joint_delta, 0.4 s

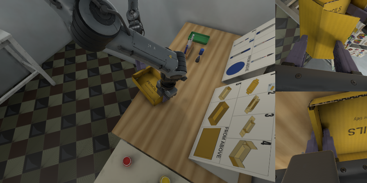R joints 48 6 -95 42 -52 -20 -124, 453 -83 818, 0 0 -100, -91 42 0, 11. L joints -11 30 -59 93 8 -12 -63, 261 9 872, 50 -60 -62, 60 -28 75, 52. Torso joints 660. Base. Camera 530 -448 1445, -30 45 -84, 86 50 -4

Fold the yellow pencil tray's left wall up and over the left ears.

R498501500501502499502499 L512501505504465460526501 B500500500
